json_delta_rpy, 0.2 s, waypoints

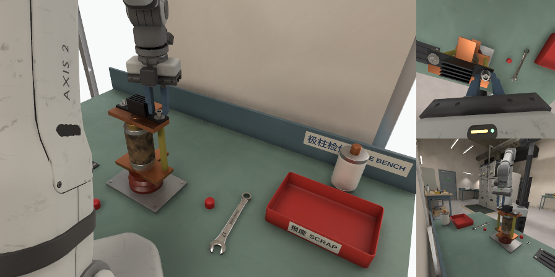R 231 479 268, 0 0 -100, 89 -46 0, 24. Base. Camera 162 -135 594, 25 79 -56, 95 -30 0

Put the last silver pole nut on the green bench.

{"arm": {"position": {"x": -0.2, "y": -0.2, "z": -0.3}, "rotation": {"roll": 0.0, "pitch": 0.0, "yaw": -29.0}}}
